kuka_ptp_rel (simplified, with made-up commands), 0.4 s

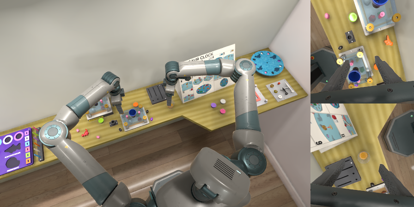R joints 95 35 -93 104 -86 89 14, 592 -155 987, 0 0 -100, -83 56 0, 100. L joints 104 29 -104 92 -78 82 -44, 647 145 1004, 0 0 -100, 97 -25 0, 74. Torso joints 704. Base. Camera 61 143 2041, 44 -16 -88, -40 -92 -3

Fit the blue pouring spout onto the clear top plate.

R: PTP_REL {A1 0.02, A2 0.02, A3 0.00, A4 0.07, A5 0.00, A6 0.00, A7 0.05}
L: PTP_REL {A1 -1.37, A2 0.25, A3 0.43, A4 -11.89, A5 0.08, A6 1.96, A7 -11.76}
